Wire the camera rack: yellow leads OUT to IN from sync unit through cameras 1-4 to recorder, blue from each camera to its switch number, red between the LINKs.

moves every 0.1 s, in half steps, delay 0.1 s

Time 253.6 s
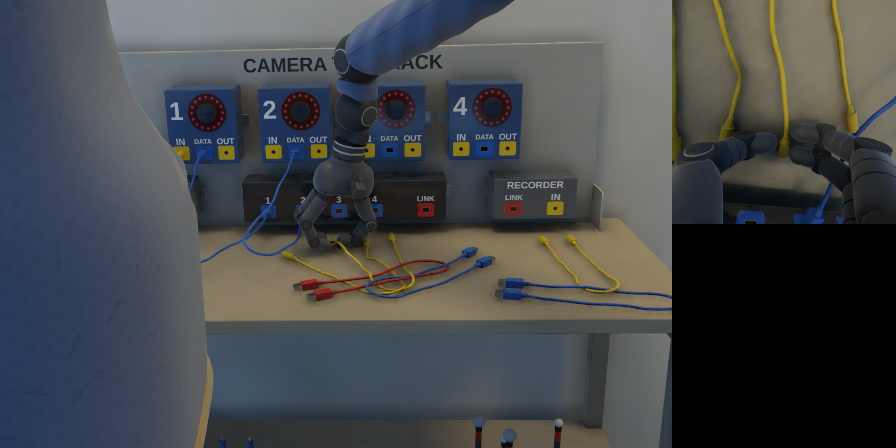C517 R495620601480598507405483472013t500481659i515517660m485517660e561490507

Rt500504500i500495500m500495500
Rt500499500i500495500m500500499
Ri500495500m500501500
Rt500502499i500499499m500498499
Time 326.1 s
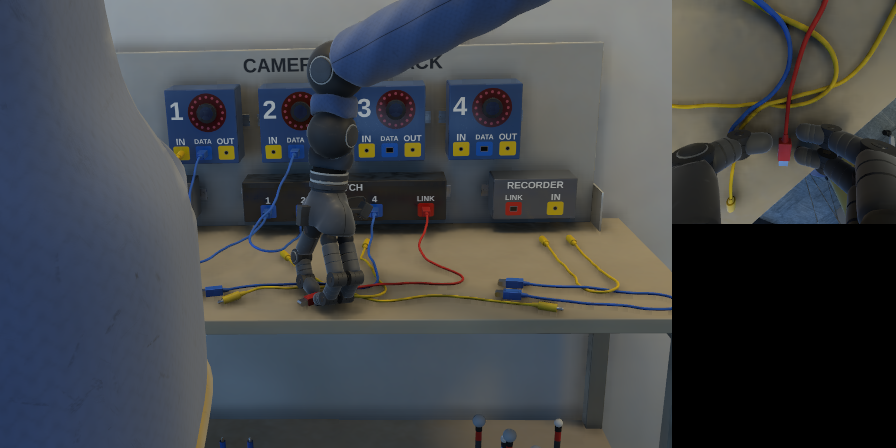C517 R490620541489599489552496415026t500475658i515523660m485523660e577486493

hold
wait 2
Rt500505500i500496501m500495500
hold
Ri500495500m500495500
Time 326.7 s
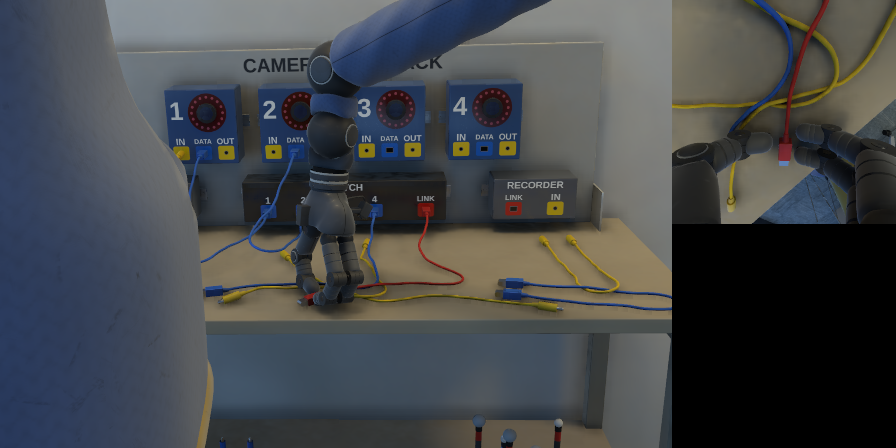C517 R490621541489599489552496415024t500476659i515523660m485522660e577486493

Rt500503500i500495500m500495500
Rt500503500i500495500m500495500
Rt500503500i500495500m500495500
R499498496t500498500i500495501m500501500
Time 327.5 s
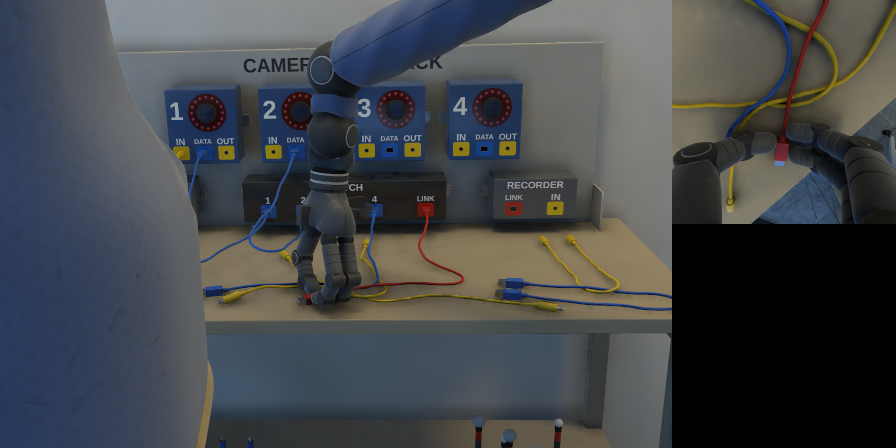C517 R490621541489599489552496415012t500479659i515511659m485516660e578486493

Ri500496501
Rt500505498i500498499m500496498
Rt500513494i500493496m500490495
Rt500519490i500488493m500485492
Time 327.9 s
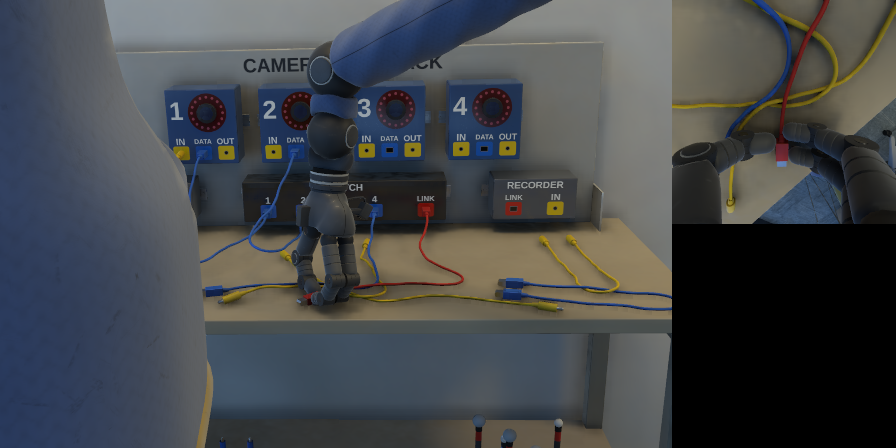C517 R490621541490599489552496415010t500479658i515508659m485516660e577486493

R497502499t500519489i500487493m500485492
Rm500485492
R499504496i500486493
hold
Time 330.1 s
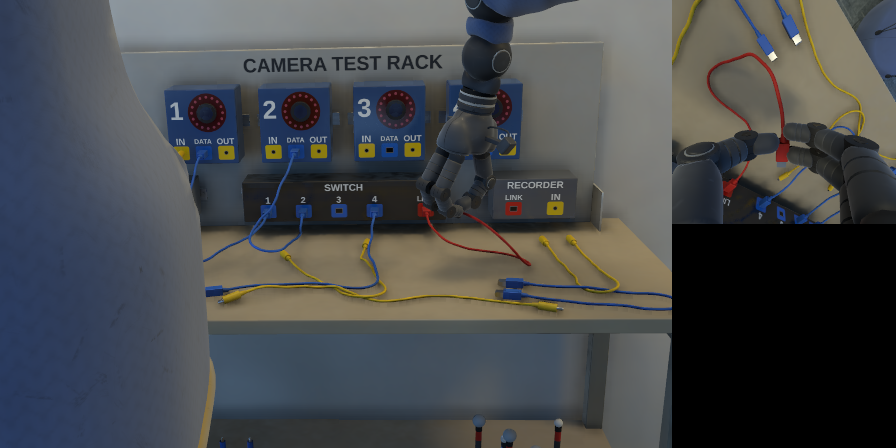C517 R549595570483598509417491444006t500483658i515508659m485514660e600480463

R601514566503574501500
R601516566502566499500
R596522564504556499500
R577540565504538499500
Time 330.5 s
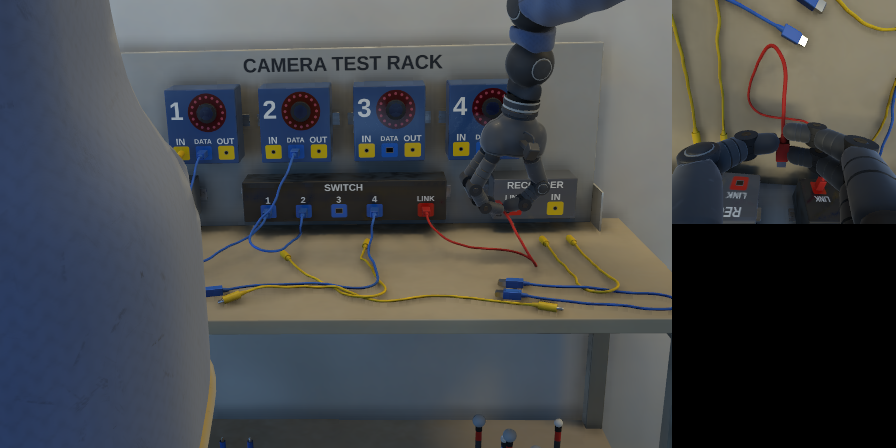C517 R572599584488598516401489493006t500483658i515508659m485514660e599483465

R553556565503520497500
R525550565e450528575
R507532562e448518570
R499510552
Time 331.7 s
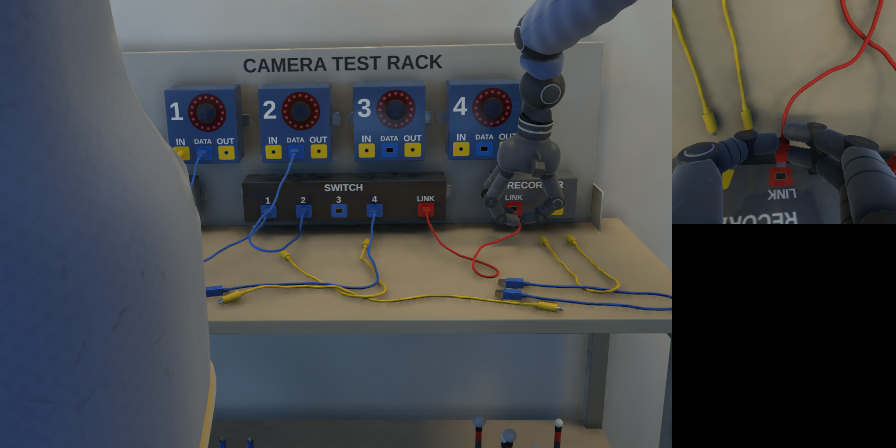C517 R582611605491598519401490506006t500483659i515508660m485515660e586489483

R497494497
hold
R497494497
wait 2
R500494504500498500500
R500492511499496498500
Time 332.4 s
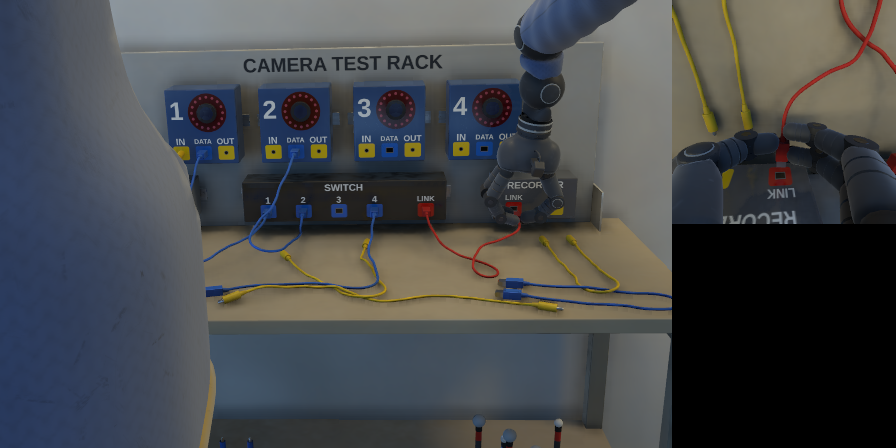C517 R582611604491598519401490506006t500483659i515508660m485515660e586489483

R500490515499496498500
R501492513499496498500
R501494508
R498494507
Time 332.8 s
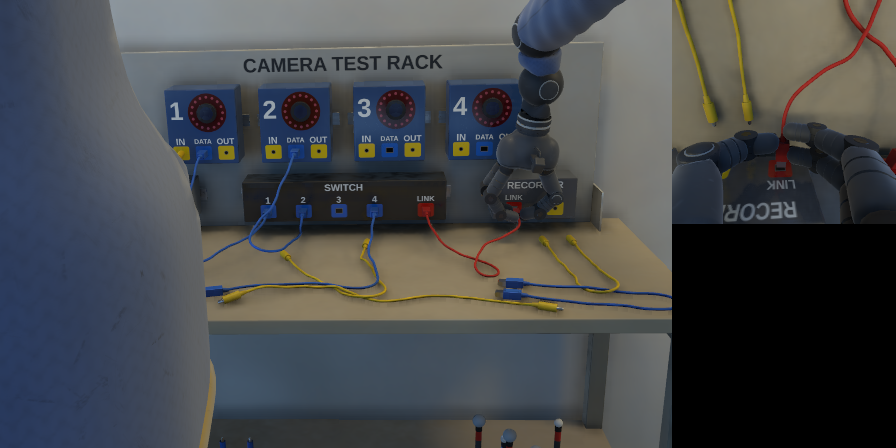C517 R583610608492598518400491504006t500483659i515508660m485515660e583489487

R500494504
R500496504
R498496505
R498496505t500516491i500487494m500486493
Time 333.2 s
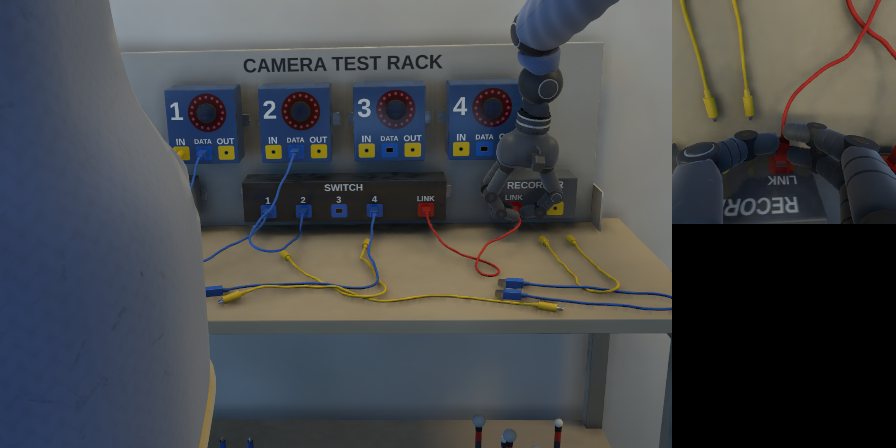C517 R583610609492598518400491503006t500483659i515508659m485515660e581489488

R498496505t500518489i500486492m500485492
Rt500519488i500485491m500483491
hold
hold
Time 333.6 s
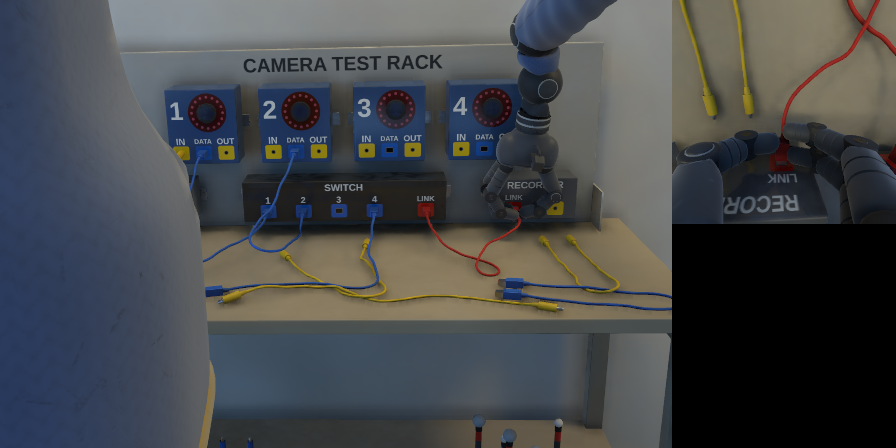C517 R583610610492598518400491503006t500483659i515508660m485514660e581490489

R497494503
R498494507
R497496510
R498496511
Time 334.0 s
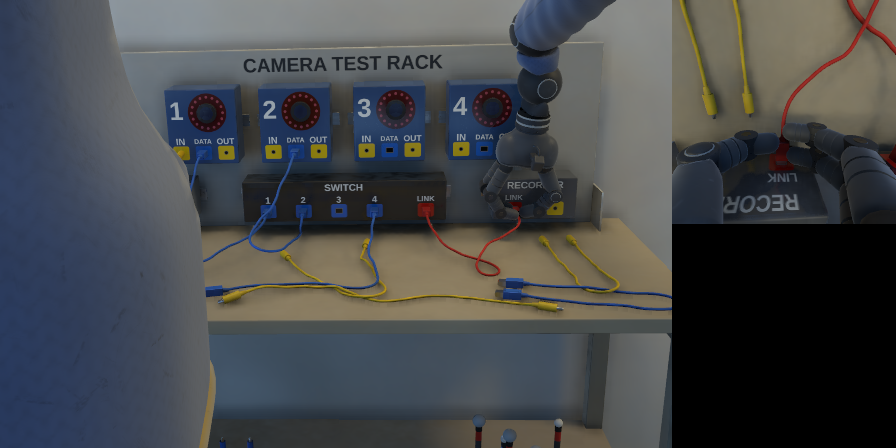C517 R583610610492598518400491503006t500483659i515508659m485514660e580490490

R498494516
R498494518
R500496515
R500496515
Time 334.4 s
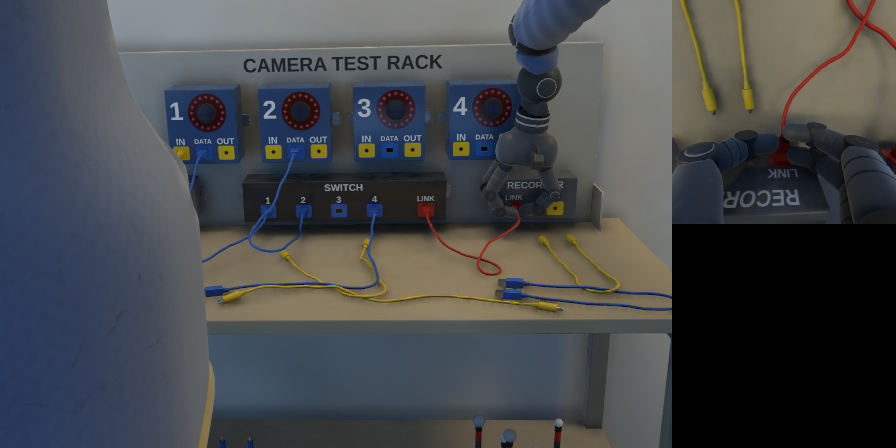C517 R583610612492598518400491503006t500483659i515508659m485514660e578490492

hold
hold
R497496503
R498496494
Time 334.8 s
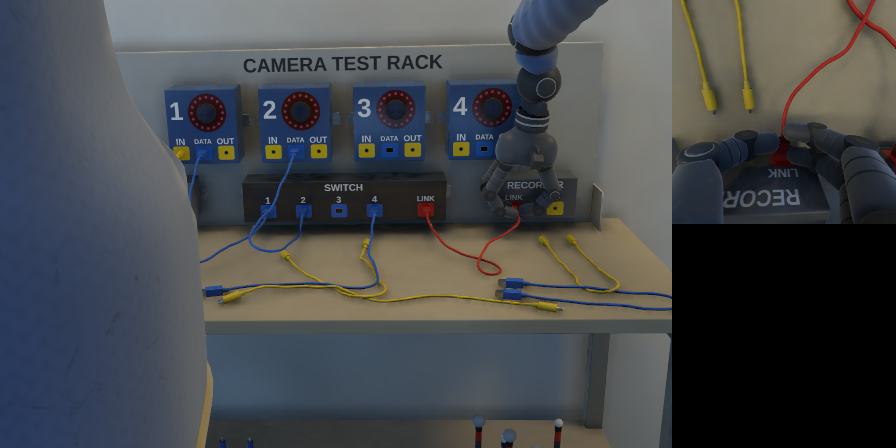C517 R583610612492598518400491503006t500483659i515508659m485514660e578490492

R497496493
hold
hold
Ri500485492
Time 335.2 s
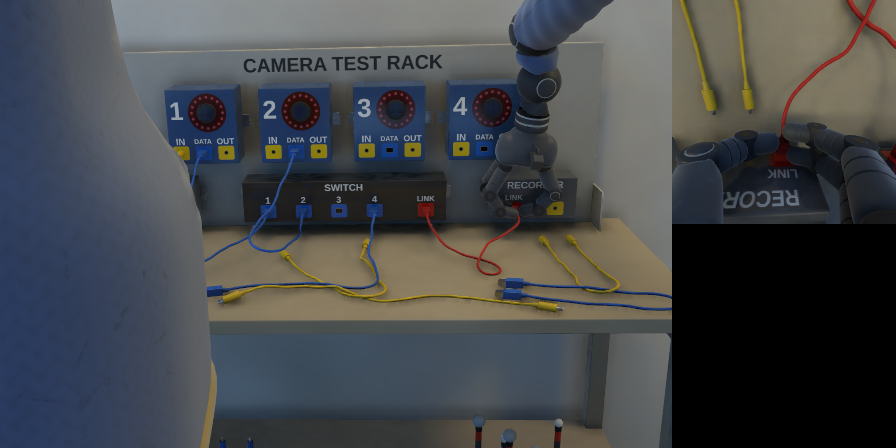C517 R583610612492598518400491503006t500483659i515508659m485514660e580490491

Rt500513491i500492495m500489493
Rt500502496i500505499m500501497
Rt500494500i500515501m500508500
Rt500492500i500516501m500509500
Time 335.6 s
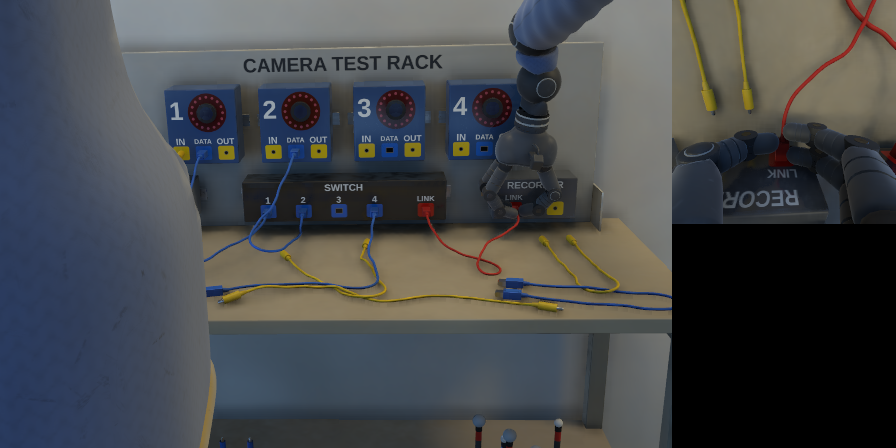C517 R583610612492598518400491503007t500482658i515509659m485515660e580490491

Rt500492501m500509501
R499496496t500496500i500505500m500504500
Rt500499500i500501500m500501500
Rt500501500
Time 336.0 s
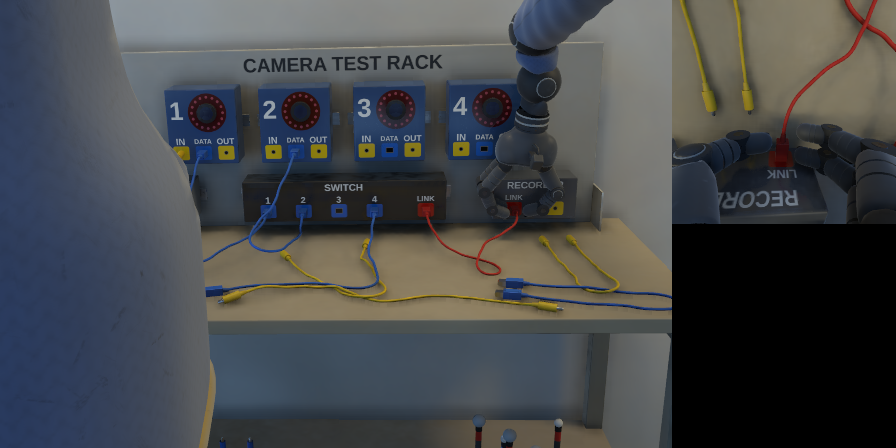C517 R583610611492598518400491503028t500474659i515524660m485524660e580490490

hold
hold
R500474483
R501452465
R498450428
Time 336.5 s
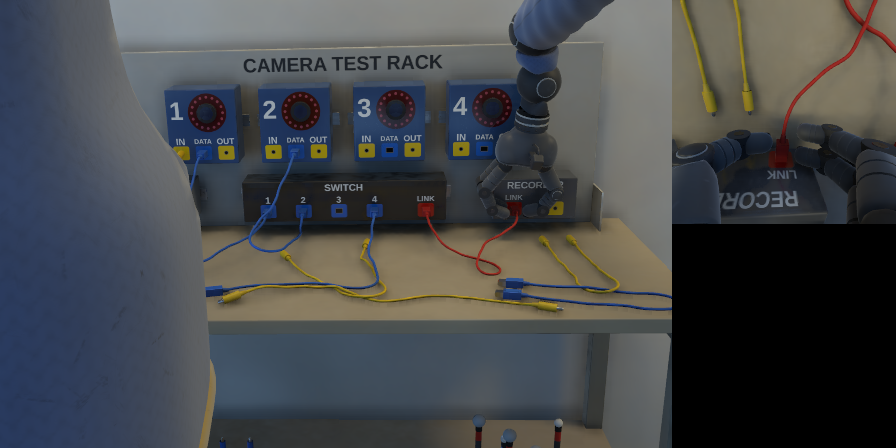C517 R583608610492598518400491503027t500475658i515524660m485524660e581489489

R487464396498498501500e566482416
R467474384498490501500e565486412
R440480390498480501500e549490421
R415486402498470501500e538494442
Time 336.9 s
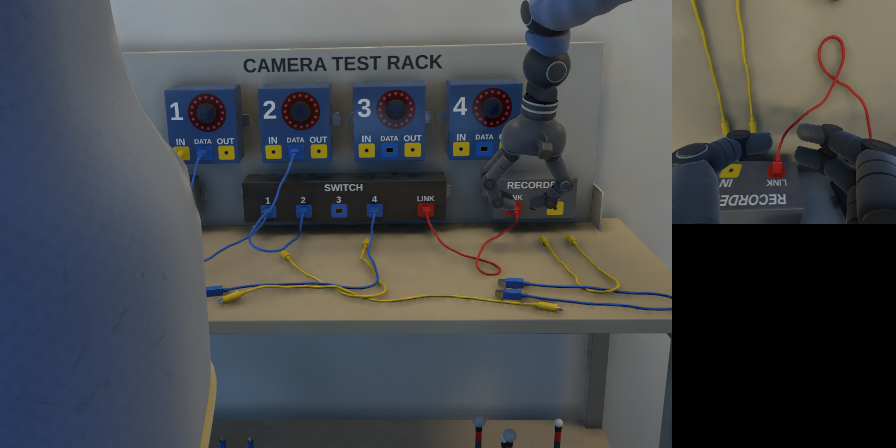C517 R580600592492598518400492500026t500475658i515524660m485524660e596484471

R399488413498464501500e522494462
R392492422496458501500
R388492428496454501500
R384498434497452499500
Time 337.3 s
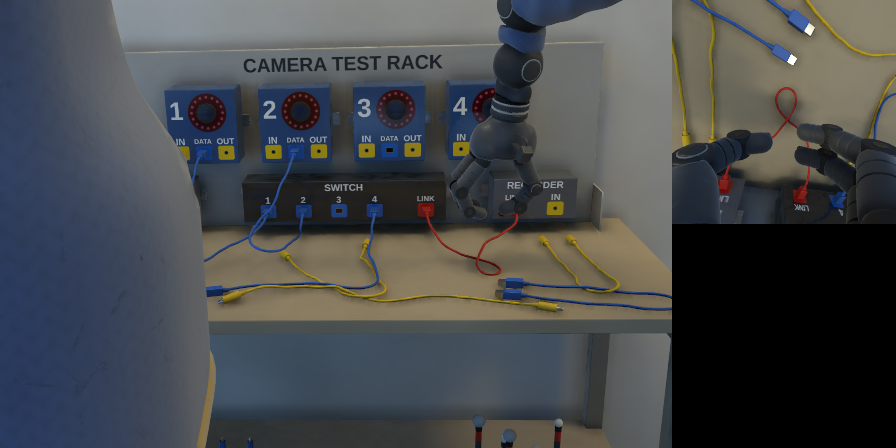C517 R561597573489598516403493476026t500475658i515524660m485524660e602481459

R381494441497450499500e491496514
R378496447497448499500e486494529
R376496452498446501500e480498536
R372496458498444501500e474494549
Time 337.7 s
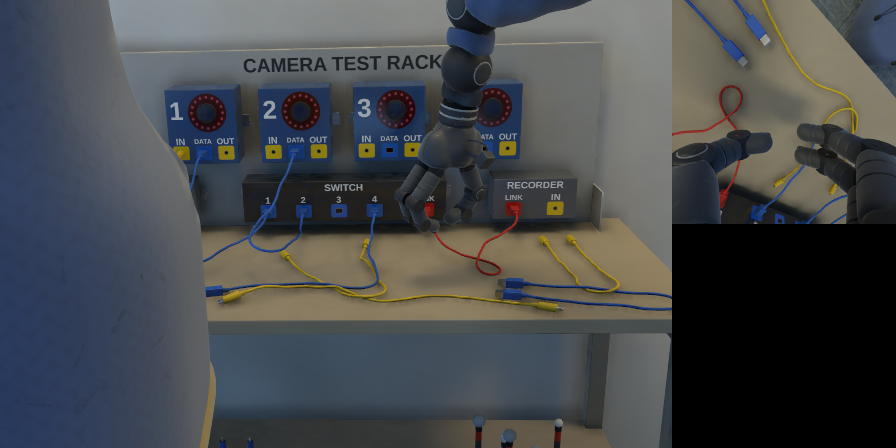C517 R537597560486598511418494443026t500475658i515524660m485524660e602481461

R371500462497444499500
R371500467499446498500
R370500469500446500500
R369500474500446500500e444496576
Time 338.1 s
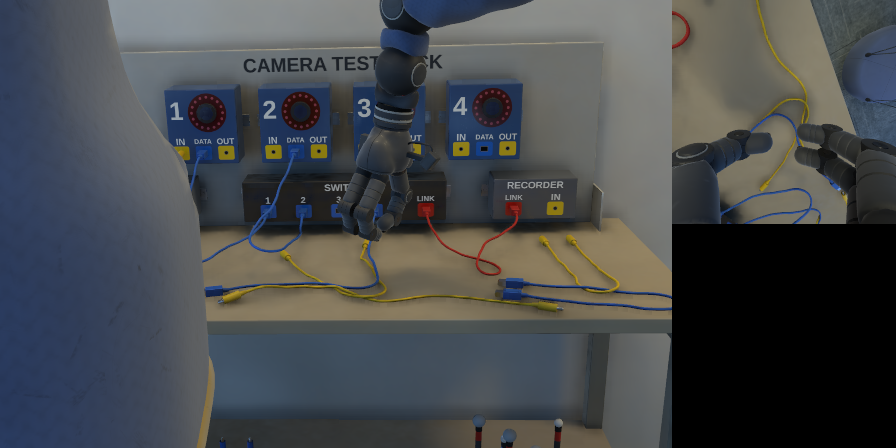C517 R510597552484599504447495416026t500475658i515524660m485524660e594480473

R370500480500448500500e435494581
R368500487500452500500e422496586
R368498491500454500500e416498587
R367502500502456499500e409500587
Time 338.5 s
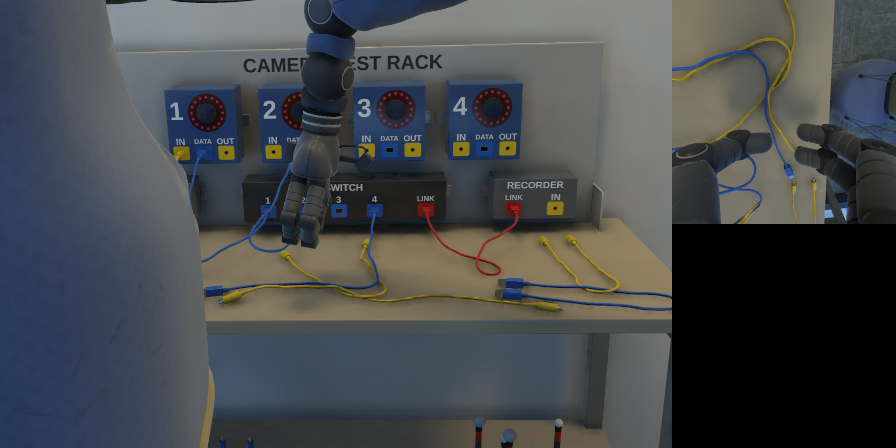C517 R482598547484599498482495402026t500475658i515524660m485524660e580479490

R372506507502460499500e404504583
R380516511500466500500e403508576
R397530510500472500500
R436542506503484501500
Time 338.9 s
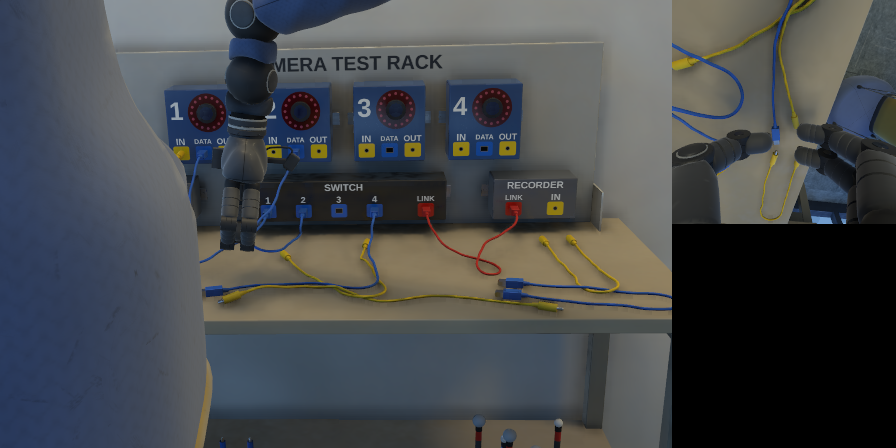C517 R455600548486599494512496401026t500475658i515524660m485524660e559478509

R475544501
R499528496
hold
R499498498500500500500
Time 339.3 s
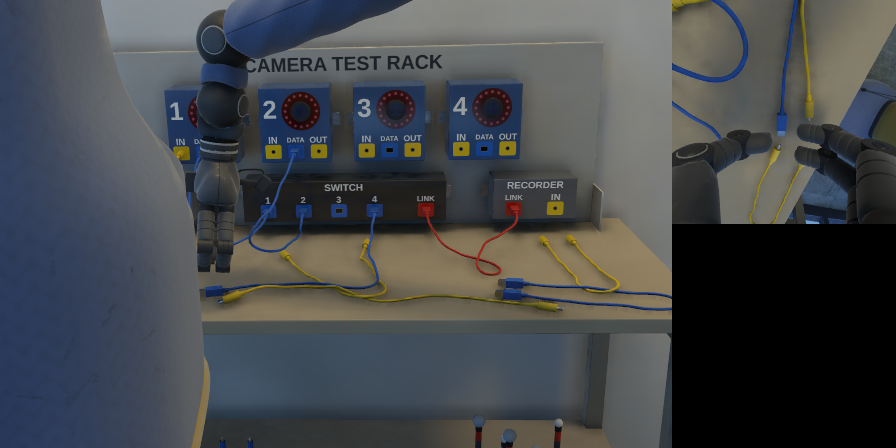C517 R446609549486599494519496402026t500475658i515524660m485524660e551484514

hold
hold
hold
hold
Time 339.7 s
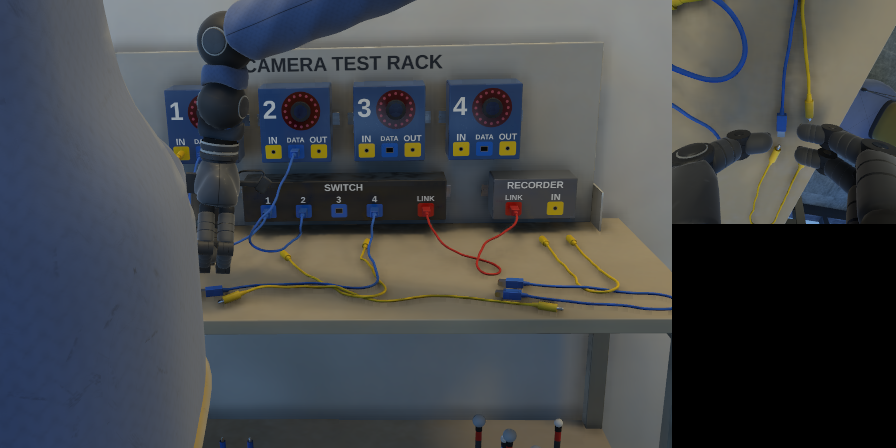C517 R446609549486599493519496402026t500475658i515524660m485524660e550484514

hold
R500498500
hold
R499498498
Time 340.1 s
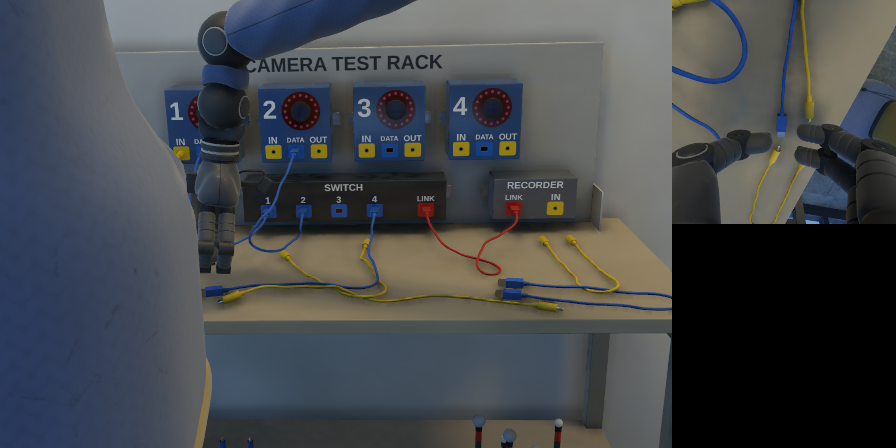C517 R447609549486599493519496402026t500475658i515524660m485524660e551484514

hold
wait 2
R495502498
R493506498
R493508498499500498500
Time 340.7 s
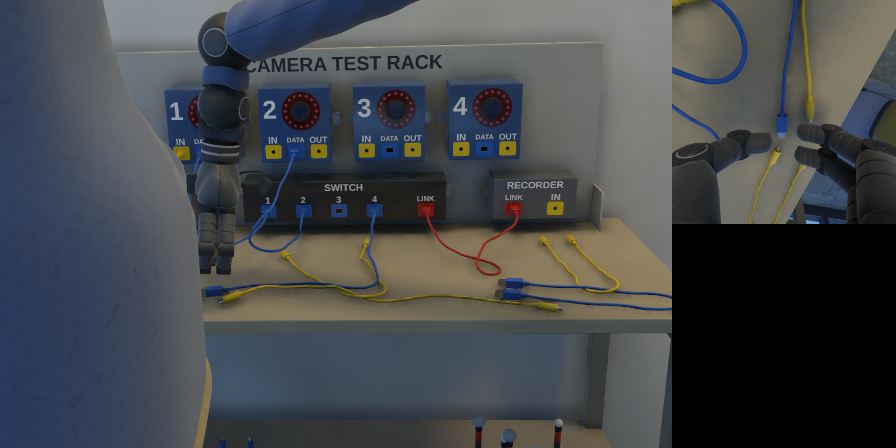C517 R446610549486599493519496402026t500475658i515524660m485524660e551484514

R495506498
R492506497499498498500
R492506497
R493506498
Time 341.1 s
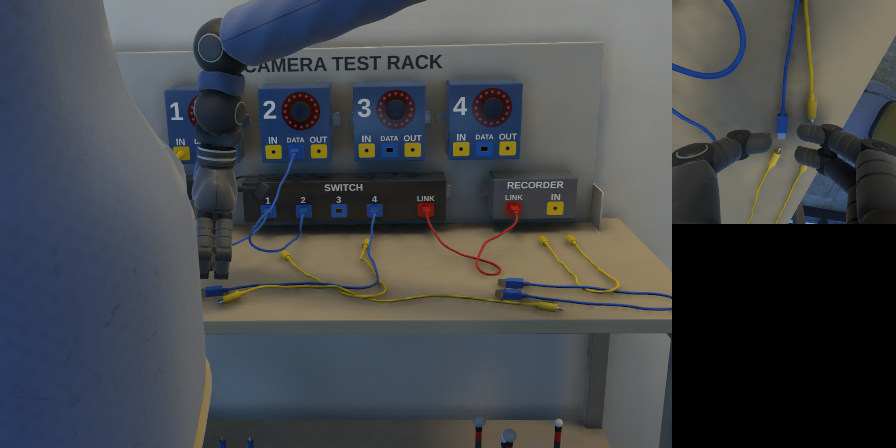C517 R445612549487599493520495402026t500475658i515524660m485524660e549485515

R495506498499500498500
R495506498
R493506498
R493506498499500498500
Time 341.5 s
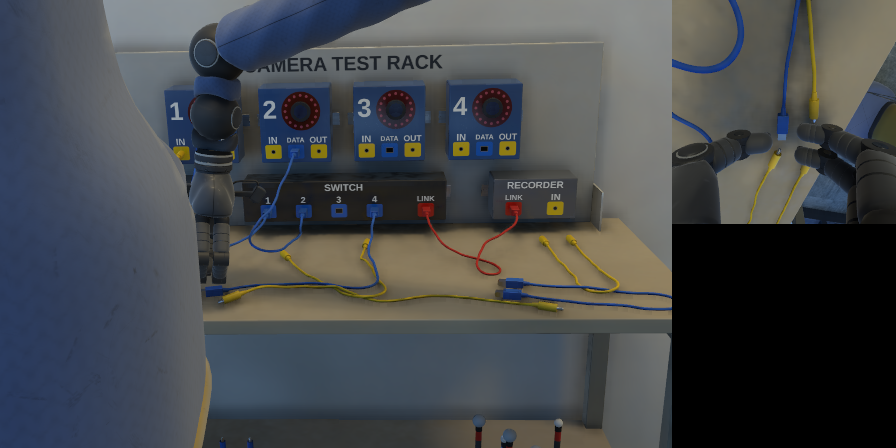C517 R444614549488599492520495402026t500475658i515524660m485524660e547486516

R493506498
R493506498
R495506498499498498500
R495506498
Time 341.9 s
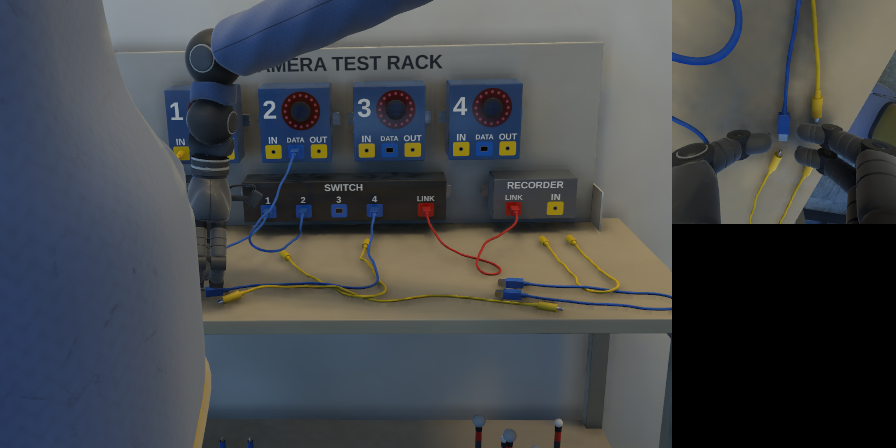C517 R443616549489599491520494402026t500475658i515524660m485524660e545488517

R493506498
R495506498
R497508497
R499508496
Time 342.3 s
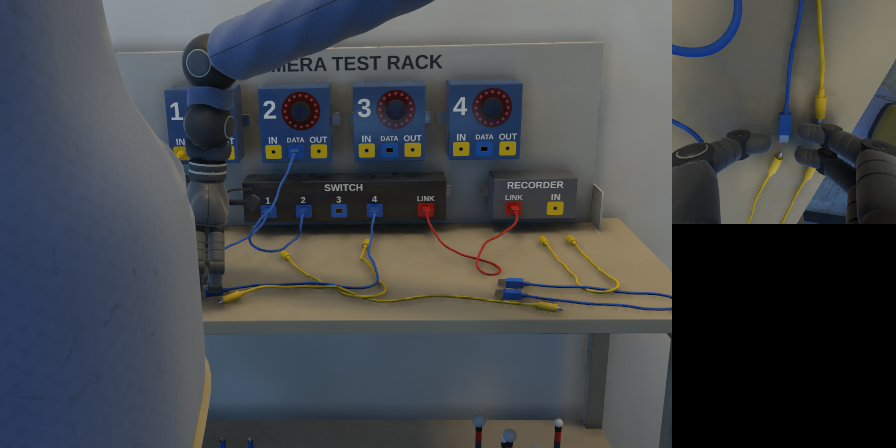C517 R442618549490599491521493402026t500475658i515524660m485524660e543489518

R499508498
R499506498
R497506499
R497506499e498504501
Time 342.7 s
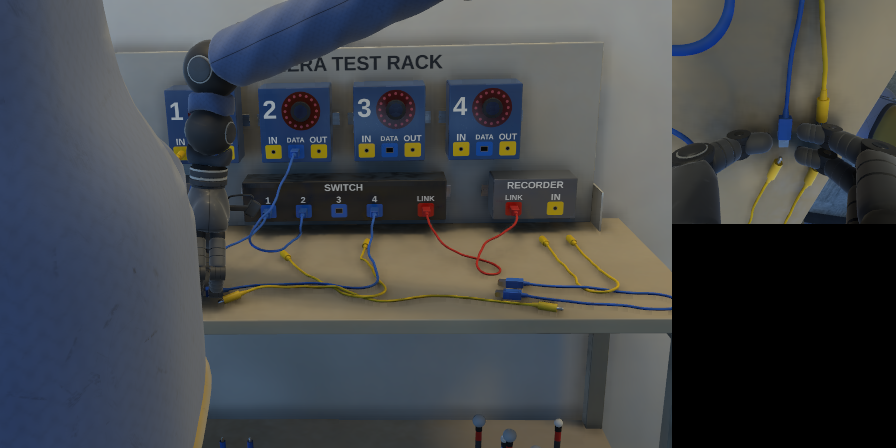C517 R443620549490599491521493402026t500475658i515524660m485524660e543490518

R497506499e498502501
R499498498e500502500
R499496496e500504500
Re500504500
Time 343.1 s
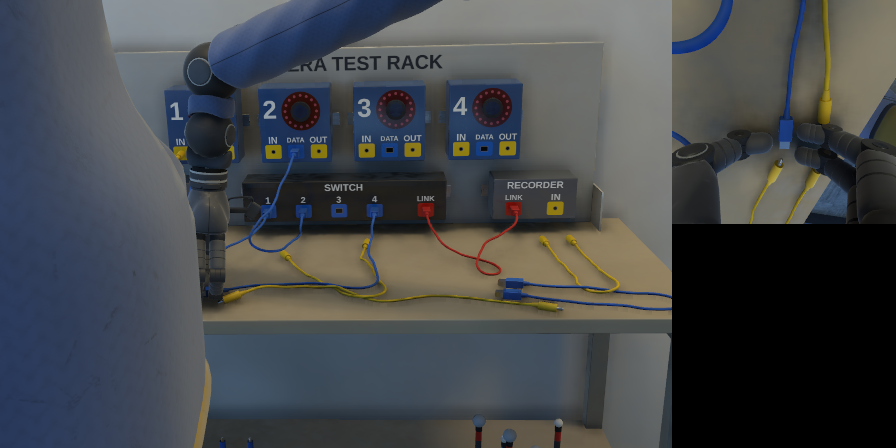C517 R443621549490599491521493402026t500475658i515524660m485524660e542490518

hold
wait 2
R504498499
R509498501
R516498502
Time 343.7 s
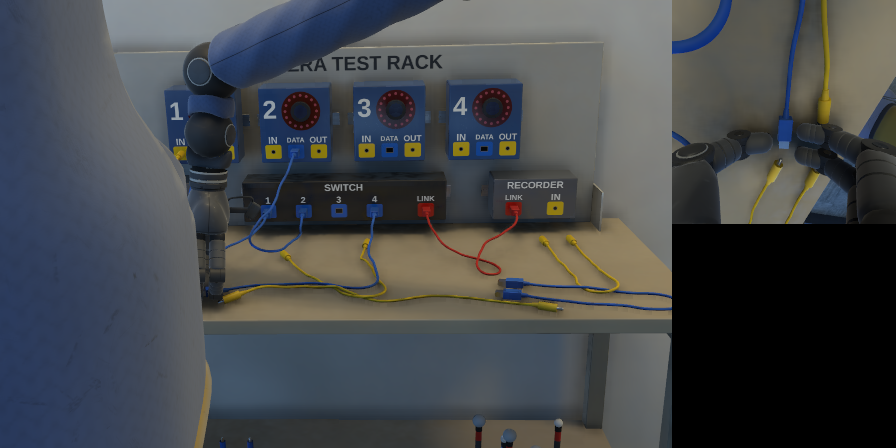C517 R443621549490599491521493402026t500475658i515524660m485524660e543490518

R519498503
R520498503
R520498503
R518498502
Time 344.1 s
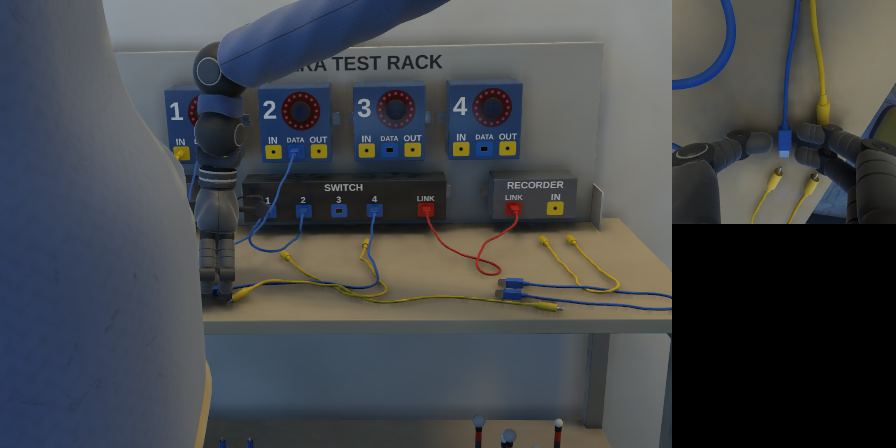C517 R447621550489599491521493402026t500475658i515524660m485524660e546490517

R513498499
R506498500
hold
Rt500500501
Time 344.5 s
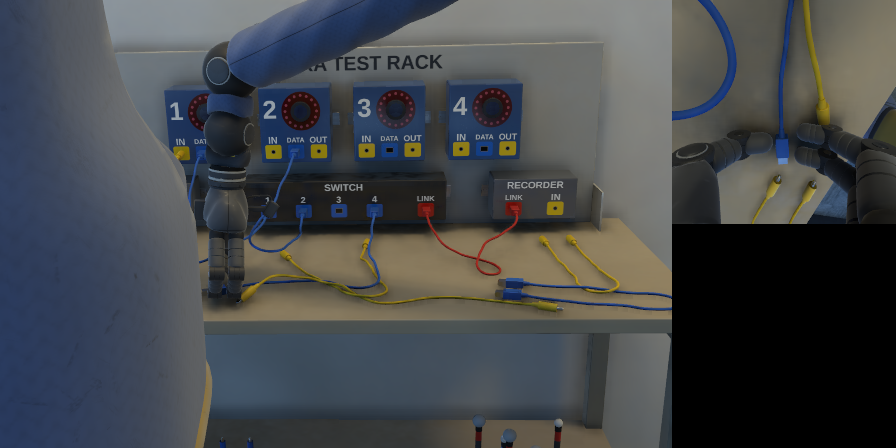C517 R450621551489599491521493402026t500475658i515524660m485524660e548490515

hold
hold
hold
hold
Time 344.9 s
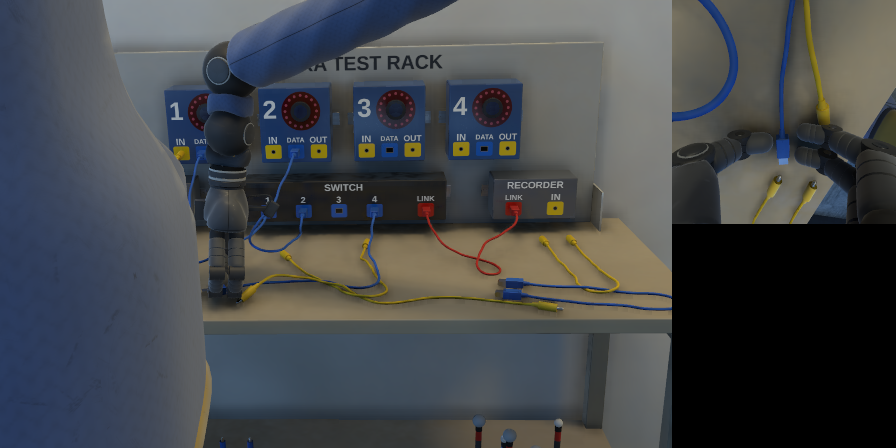C517 R450621551490599491521493402026t500476659i515524660m485524660e548490515

R499498498t500504500i500495500m500495500
R502498499
R504498499t500504500m500495500
Rt500503500i500495500m500495500
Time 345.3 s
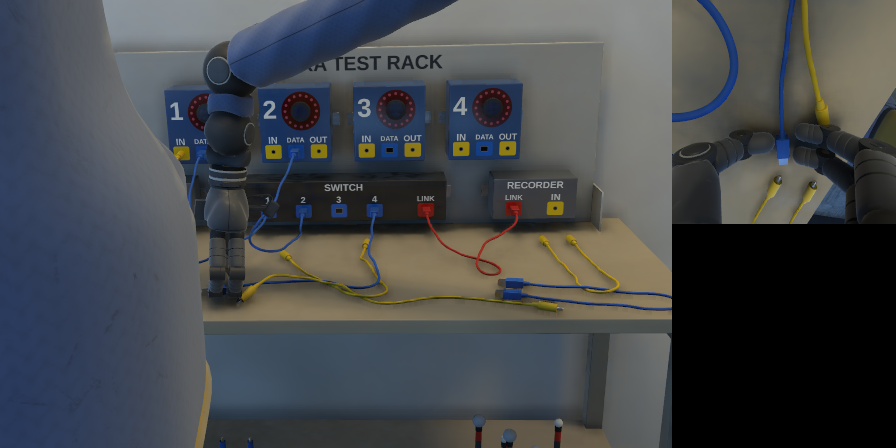C517 R450621551490599491521493402020t500478659i515521660m485521660e548490515

Rt500503500m500495500
Rt500503500i500495500m500495500
Rt500498500i500495501m500501500
R499500498i500495500
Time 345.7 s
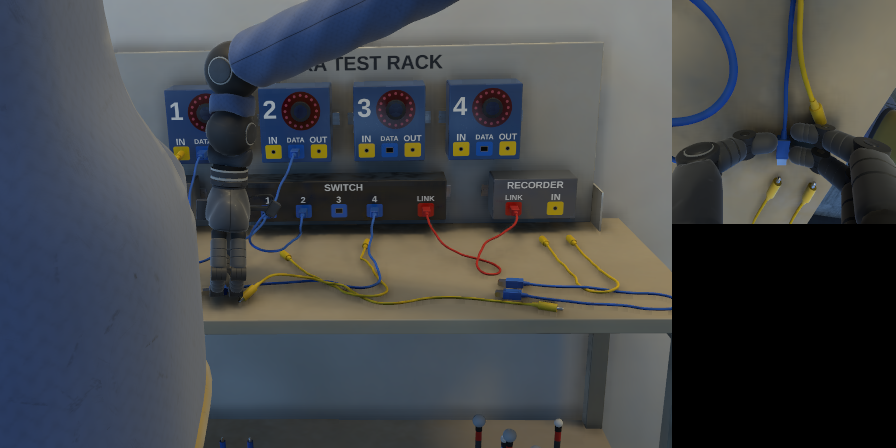C517 R451621551490599491521493402013t500481659i515516660m485516661e548490515

Ri500495500m500501499
Ri500495500
Ri500495500
Rt500506498i500497499m500496499
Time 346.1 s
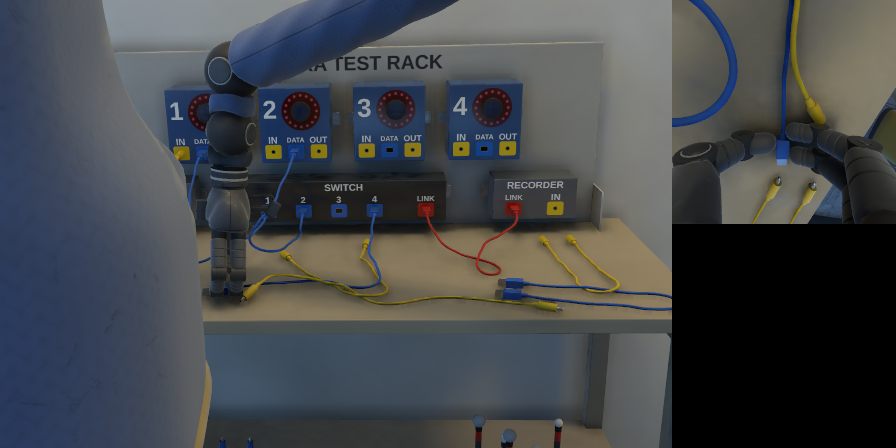C517 R451621551490599491521493402012t500479659i515510660m485517660e548490515

R497500499t500513494i500493496m500490496
Rt500520489i500488492m500485492
R497500499t500519489i500486492m500484492
Rt500519489
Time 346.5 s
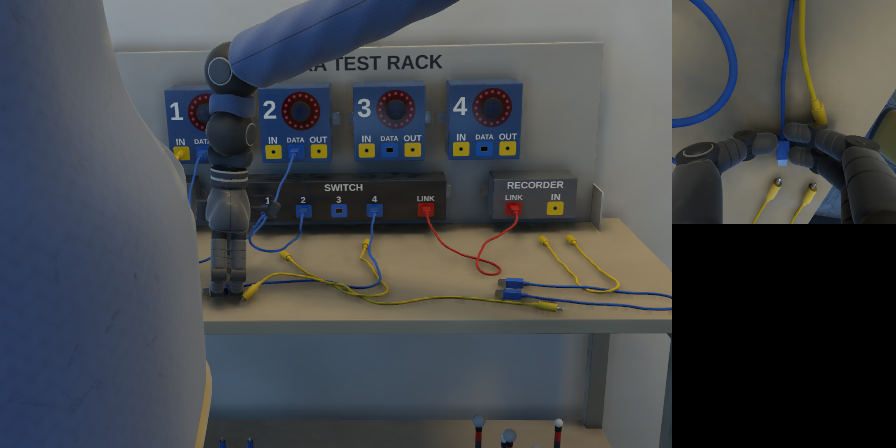C517 R451621551490599491521493402007t500482658i515509659m485515659e548490515

hold
Rt500519488m500484492
Ri500485491
hold
R499490498
R497468499
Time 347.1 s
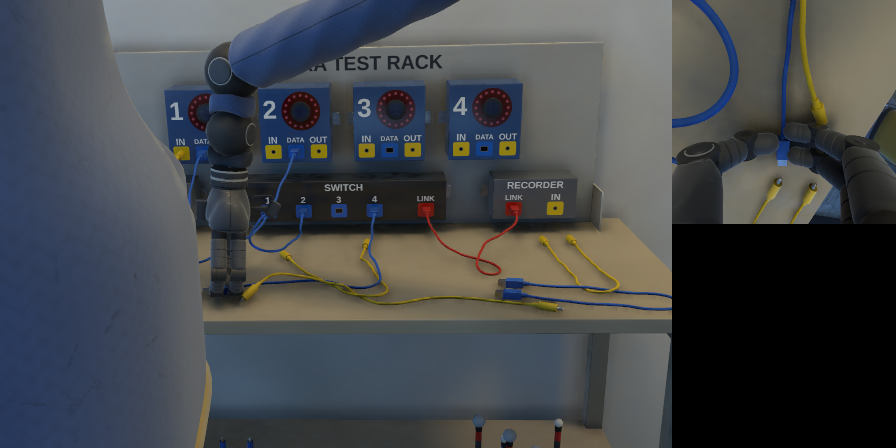C517 R451621551490599491521494402007t500483658i515509659m485515659e548490515

R498436501498504501500t500518490i500486493m500486493
R499400503498516501500t500514492i500489495m500488495
R504378505500530500500t500516491i500488494m500487494
R521378511499538498500t500518489i500486492m500485492e536440477
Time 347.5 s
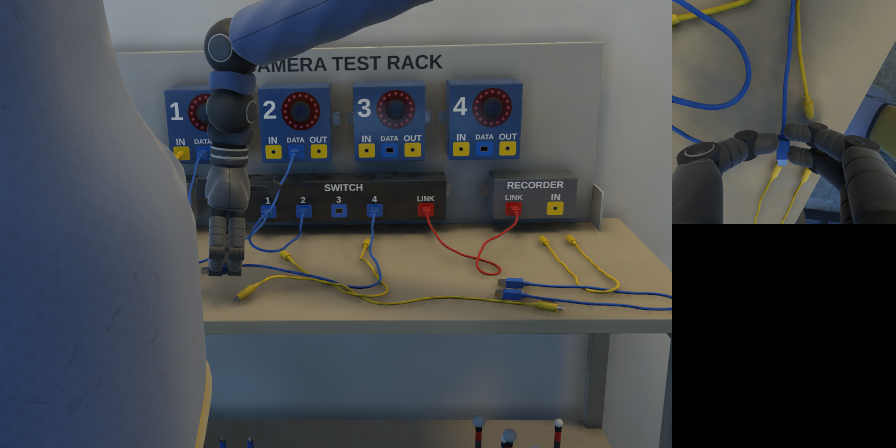C517 R451609552489599491516493402007t500483659i515509660m485515660e551484514

R547394516497542499500t500520487i500484490m500483491e547448467
R579418516497546499500e567466450
R608442512498550501500e585484432
R621454508498554501500e590490424
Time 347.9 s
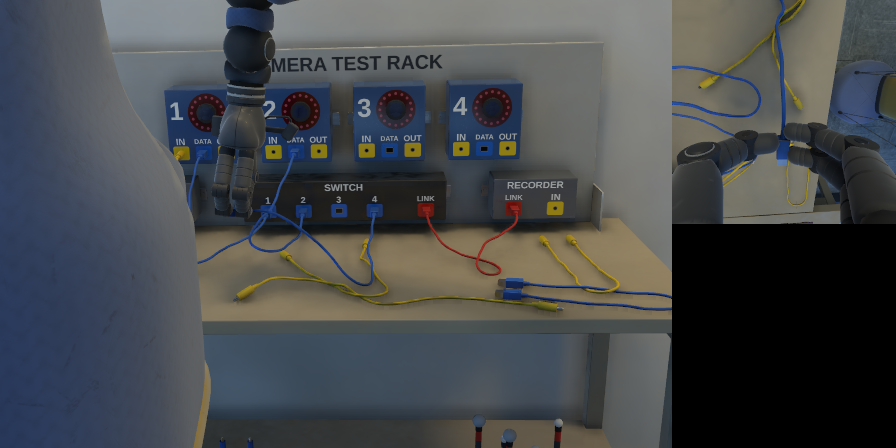C517 R461587555487599494485493401007t500483659i515509660m485515660e562473506

R623462508498556501500t500518489i500485492m500485492e585498422
R623468512497556499500t500520487i500484490m500483491e576498425
R621472517499556498500
R619474520499558498500
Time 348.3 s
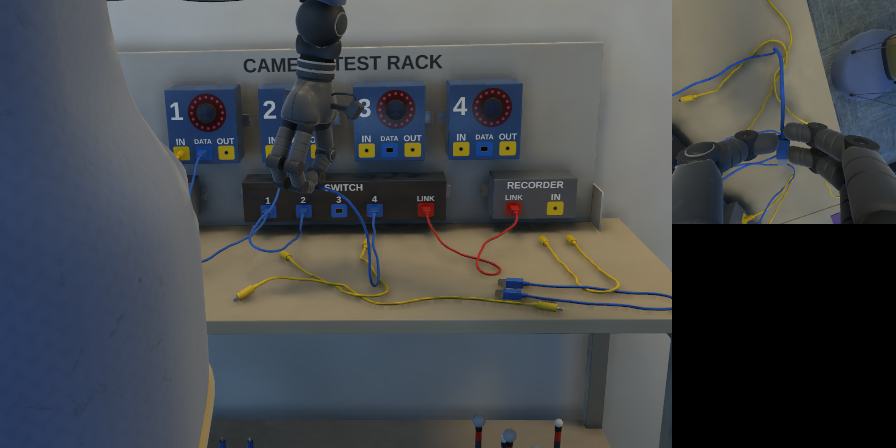C517 R488579558485599499447491415007t500483659i515509660m485515660e581472489

R623478523499558498500
R624482527500558500500e542502443
R623484529500556500500
R620486533500554500500
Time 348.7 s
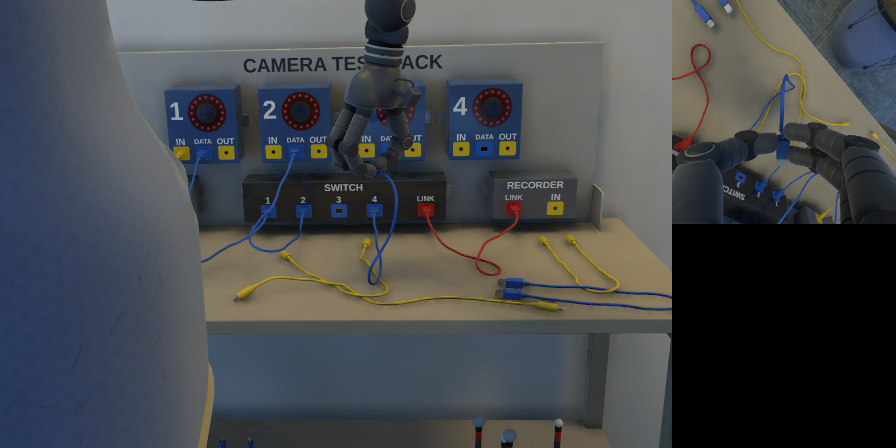C517 R514574563486599505417490446006t500483659i515509660m485515660e592472475

R619488540499552498500
R615492547499548498500e509500486
R609498554501546497500e499482498
R603502565501542497500e489482515
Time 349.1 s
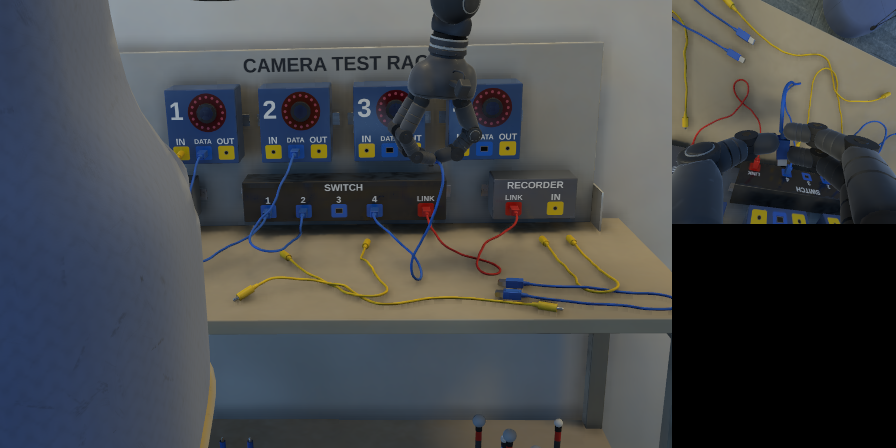C517 R541573572487599508402489481006t500483659i515509660m485515660e597473468

R595508579501534497500
R585516591501522497500
R567524594501512497500
R537524584
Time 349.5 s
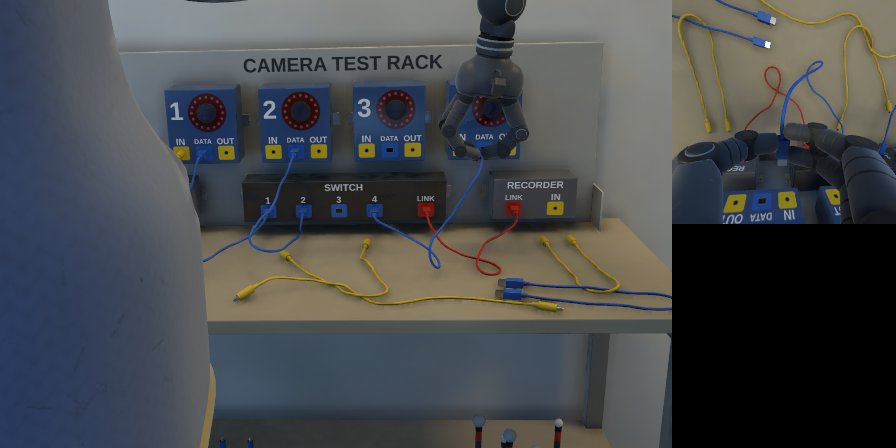C517 R562575589490599511401489506006t500483659i515509660m485515660e593471474

R511520567
R499508548503500497500
R495498530e472504532
R495496515i500484491e482500520
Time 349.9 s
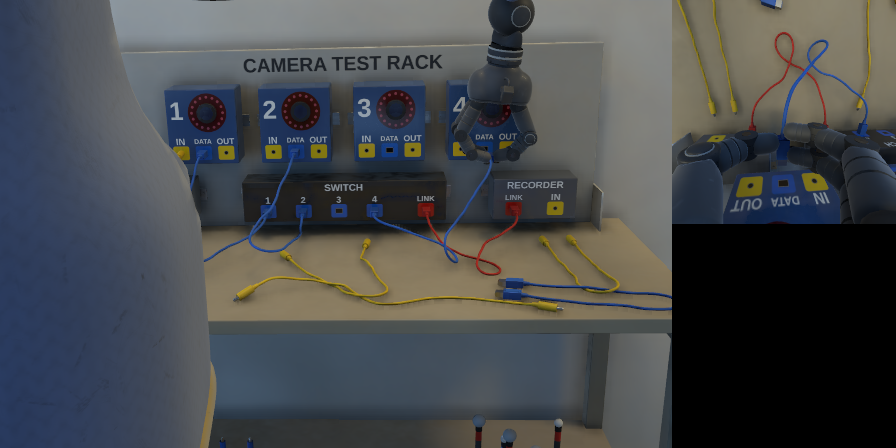C517 R568580604491599511401490509006t500483659i515509660m485515660e583473486

R497496503t500517490i500487493m500486493
R497498499502500499500t500515491i500488493m500488494
hold
R497496497
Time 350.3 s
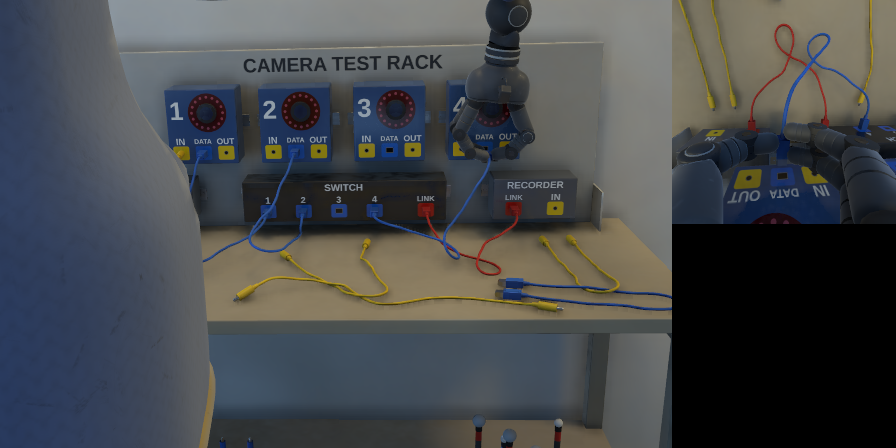C517 R568580606491599512401490509007t500483659i515509660m485515660e582473488

hold
hold
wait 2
R496496495
hold
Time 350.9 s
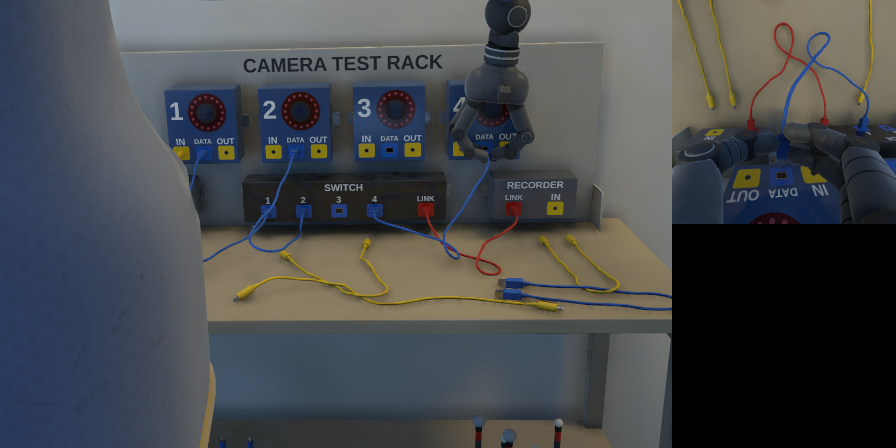C517 R567580606491599512401490509007t500483659i515509660m485515660e582473488

hold
hold
R500494504500498500500
R500492511
